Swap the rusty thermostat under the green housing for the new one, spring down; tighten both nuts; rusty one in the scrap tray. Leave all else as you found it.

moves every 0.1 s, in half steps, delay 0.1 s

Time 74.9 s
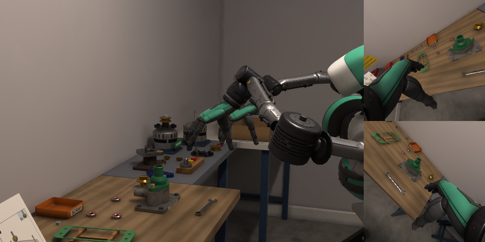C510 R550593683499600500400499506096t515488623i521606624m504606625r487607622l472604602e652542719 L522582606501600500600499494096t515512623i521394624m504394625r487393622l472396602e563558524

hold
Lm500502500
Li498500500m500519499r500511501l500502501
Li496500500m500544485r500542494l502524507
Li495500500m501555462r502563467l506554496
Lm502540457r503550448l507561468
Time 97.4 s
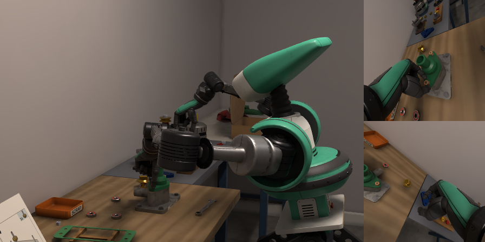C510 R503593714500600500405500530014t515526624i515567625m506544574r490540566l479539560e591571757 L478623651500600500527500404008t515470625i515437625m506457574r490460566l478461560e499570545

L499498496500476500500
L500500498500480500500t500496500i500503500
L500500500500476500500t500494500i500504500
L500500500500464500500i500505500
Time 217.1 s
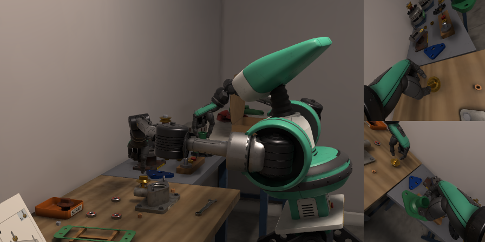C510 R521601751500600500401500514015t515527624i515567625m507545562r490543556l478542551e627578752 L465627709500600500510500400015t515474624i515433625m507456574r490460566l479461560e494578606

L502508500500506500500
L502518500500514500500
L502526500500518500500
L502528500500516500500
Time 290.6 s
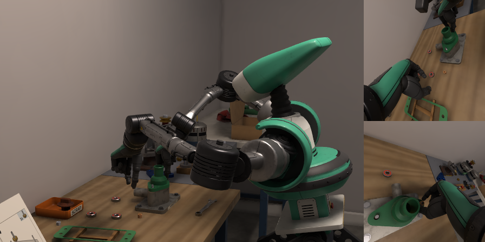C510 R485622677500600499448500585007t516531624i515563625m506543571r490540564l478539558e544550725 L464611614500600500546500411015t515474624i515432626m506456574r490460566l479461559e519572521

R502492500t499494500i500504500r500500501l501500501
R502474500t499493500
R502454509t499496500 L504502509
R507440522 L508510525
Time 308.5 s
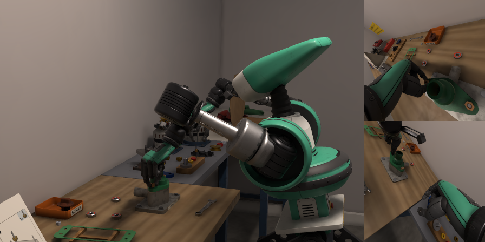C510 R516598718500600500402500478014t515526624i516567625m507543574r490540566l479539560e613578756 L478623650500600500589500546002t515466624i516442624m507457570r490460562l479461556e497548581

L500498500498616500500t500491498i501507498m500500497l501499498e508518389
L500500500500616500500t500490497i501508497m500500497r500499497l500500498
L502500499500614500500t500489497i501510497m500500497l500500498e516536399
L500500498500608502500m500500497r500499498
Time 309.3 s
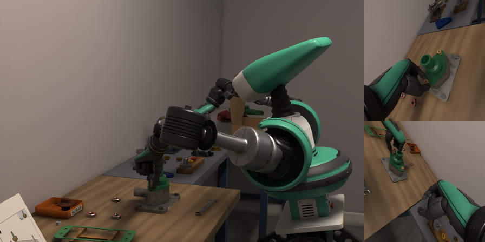C510 R516598718500600500402500478014t515526624i516567625m507543574r490540566l479539560e613578756 L478623650500600499548499412002t516465624i516441625m507456563r490458556l478459551e501558547

L499500498502514499500t500501500m500501501l500501501e501504496
L500500498502464499500t500501500i500499500
L502498500500430500500t500502500i500499500
L502498500500414500500
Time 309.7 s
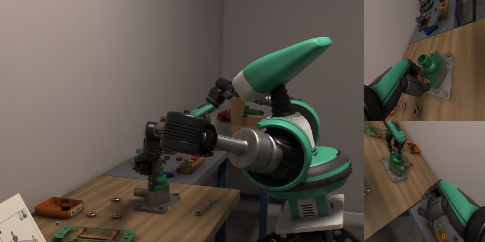C510 R516598718500600500402500478014t515526624i516567625m507543574r490540566l479539560e613578756 L478623650500600500539500408004t516466624i516439625m507456564r490459557l478460552e502559546

L500498500502406500500t500501500
L500500502502398500500
L500500502500392500500e482468590
L500500500500386500500
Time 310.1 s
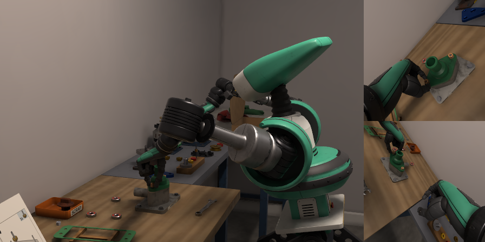C510 R516598718500600500402500478014t515526624i516567625m507543574r490540566l479539560e613578756 L478623650501600501588500452006t516468624i516438625m507456564r490459557l478460552e500552555

L502498500500384500500e491476615
L502498500500384500500
L502500500500384500500e497500604
L502502500500400498500t499500500i500504500m499500510r500500509l501501507
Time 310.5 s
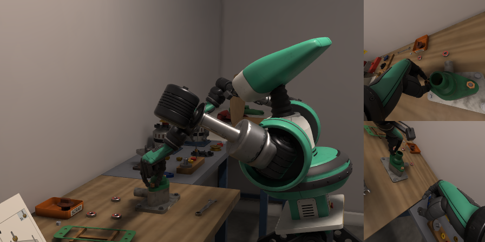C510 R516598718500600500402500478014t515526624i516567625m507543574r490540566l479539560e613578756 L477623650500600501595500532006t516468624i516438625m507456564r490459557l478460552e497548576

L502502500499430498500t500496499i500503499r500500508
L502500499499482498500t500491498i501507498m500500505r500500504l501500504
L502500499498550500500t501486496i502510496m500500497r500500497l500499498e502488466
L500498500498596500500t501489497i501509497m500500497r500500497l501500497
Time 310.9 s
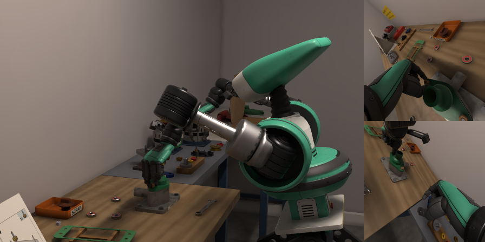C510 R516598718500600500402500478014t515526624i516567625m507543574r490540566l479539560e613579756 L478623650500600500569500573003t515467624i516441625m506457573r490460565l479461558e497550588

L500498498498612500500t501489497i501509497m500500497r500500497l501500498e504492408
L500498498500614500500i502510497m500500497r500500497l500499498
L500498500500616500500m500500497l500500498e511514387
L500498500500616502500m500500497r500500497l500500498
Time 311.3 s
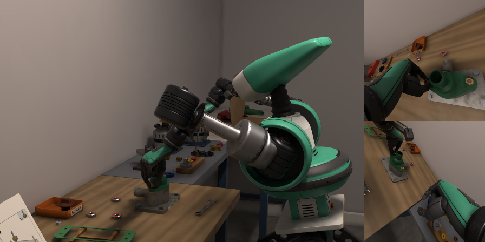C510 R516598718500600500402500478014t515526624i516567625m507543574r490540566l479539560e613578756 L478623650500600500600500506002t516466624i516442625m506456569r491460561l479460555e497549570

L502498499500614502500t500488496m500500497l500499498
L500498498500606500500e516538417
L500498500500596500500t501489497i501511496m500499498r499499498l500499498
L500498500502586500500
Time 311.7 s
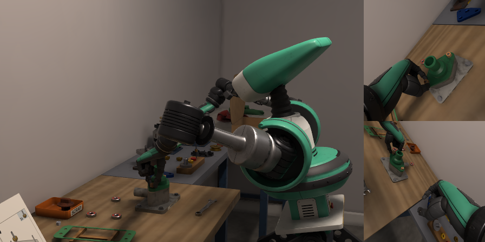C510 R516598718500600500402500478014t515526624i516567625m507543574r490540566l479539560e613578756 L478623650500600499573499432001t515464624i517441625m506456565r491460558l479459552e500555550

L500498500502572499500t501495498i501506498r500499500
L498498500502552499500t500500499i501500500m500501501r501501501l500500501
L500498500500514500500t500501500i500499500e500500498
L500498500500464500500t500501500i500498500
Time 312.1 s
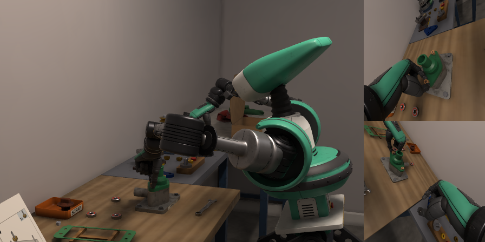C510 R516598718500600500402500478014t515526624i516567625m507543574r490540566l479539560e613578756 L478623650500600500529500404003t515465624i517440625m506456564r491459557l478459551e501562545

L502498500500430500500t500501500
L502500500502414499500
L500500500502406500500
L498500500502398500500t500501500m500500501r500500501l500501501
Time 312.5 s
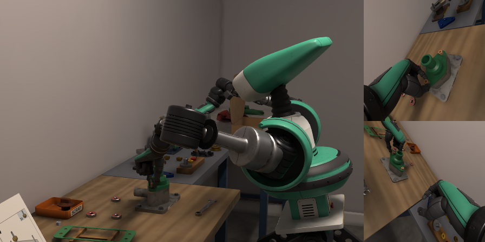C510 R516598718500600500402500478014t515526624i516567625m507543574r490540566l479539560e613578756 L478623650501600500565500424005t515467624i517438625m506457565r491460558l478459552e501556548

L500498502500392500500e484464593
L501498502500386500500m500500501
L502498500500384500500e490476617
L502500500500384500500
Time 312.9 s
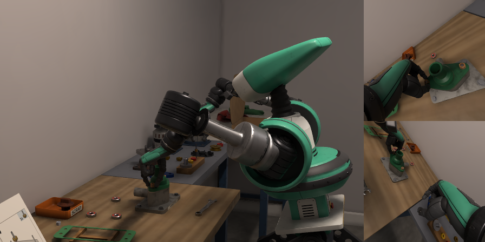C510 R516598718500600500402500478014t515526624i516567625m507543574r490540566l479539560e613578756 L478623650500600501600500491006t515468624i517438625m506457566r491460559l478460553e498550565

L500500498500384500500e495504604
L502502499499400498500t500501500i499504500m500500508r499500507l501501506
L502502500499432498500e503504556
L502500500499482498500t500499500i499500500
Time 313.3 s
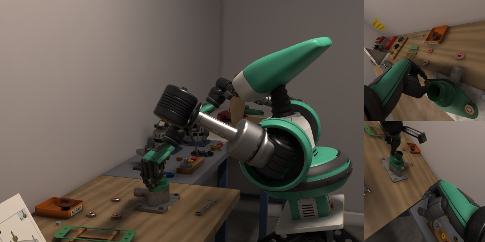C510 R516598718500600500402500478014t515526624i516567625m507543574r490540566l479539560e613578756 L478623650499600501576500565006t515469624i517439625m507457568r491460560l478460555e496550585

L500498500500548500500t500494499i500504498m500499501r500499501l500500501e507480471
L500500498498596500500t501489498i501508497m500500497r500499498l500500498
L502498499498614500500t501487496i502511496r500500497e504492406
L502498499500616500500m500500497r500500497l501500497
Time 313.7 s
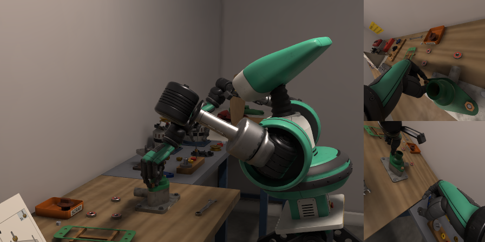C510 R516598718500600500402500478014t515526624i516567625m507543574r490540566l479539560e613578756 L478623650500600500589500546003t515467624i516441625m507456573r490459565l479461559e497547581

L500498500500616500500m500500497r500500497e509516385
L500498500500614502500t501490497m500500497r500500497l501499498
L502498499500612502500m500500497r500500497l500499498e516534399
L500498498500606500500m500500497l500500498
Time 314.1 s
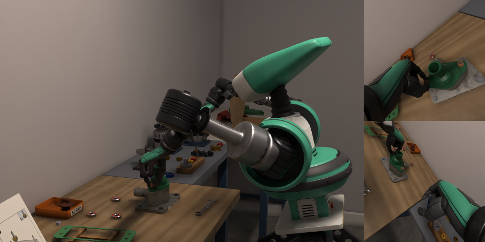C510 R516598718500600500402500478014t515526624i516567625m507543574r490540566l479539560e613578756 L478623650500600500594499465002t515466624i516442625m507456569r490460561l479461555e499550559

L500498498500596500500m500500497r500499497l500500498
L500498500500588500500
L500498500502572500500t500495499i501506499r500500499e501526480
L500498500502552499500t500501500i500501500m500500502r500501502l500500501
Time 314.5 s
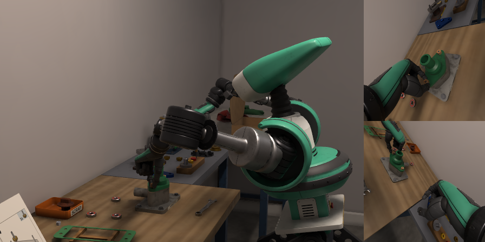C510 R516598718500600500402500478014t515526624i516567625m507543574r490540566l479539560e613578756 L478623650500600499548499412001t515465623i516441625m507456565r490459558l479460553e501558547

L500498500502532499500i500499500m500500502
Lt500501500r500500501
hold
hold
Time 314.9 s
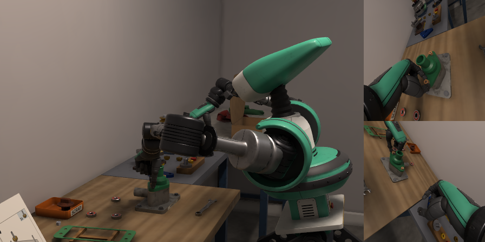C510 R516598718500600500402500478014t515526624i516567625m507543574r490540566l479539560e613578756 L478623650500600501523501403004t516467624i516439625m507456567r491460559l479460554e501561545

hold
Lt500499499
L500500500500494500500
L500500500498480500500i500501499
L500498500498460500500
